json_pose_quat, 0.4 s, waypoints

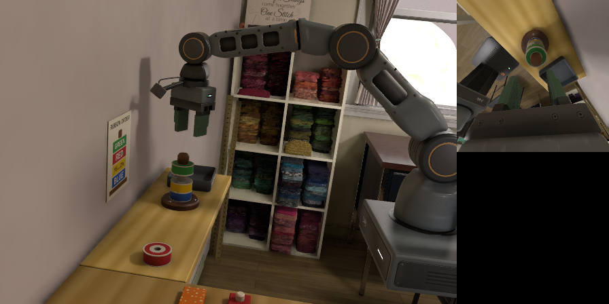R 628 -31 194, 0 -1 -100, 85 -52 0, 48. Camera 478 1049 457, 5 -96 -28, -99 -8 9
{"arm": {"position": [0.628, -0.031, 0.194], "rotation": [0.003, 0.872, 0.490, -0.002], "gripper": 0.048}}

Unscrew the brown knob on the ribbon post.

{"arm": {"position": [0.641, -0.028, 0.125], "rotation": [0.003, 0.917, 0.398, 0.000], "gripper": 0.038}}
